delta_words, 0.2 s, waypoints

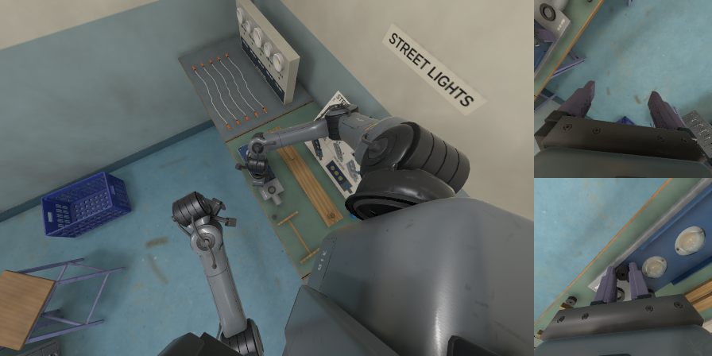R -36 869 302, 0 100 0, 8 0 100, 24. L -184 669 91, 0 100 0, -42 0 -91, 94. Base. Camera 1725, 0 94 35, 100 0 0

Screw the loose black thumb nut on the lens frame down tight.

R near 1 cw 24 close 4 L right 0 B500500500
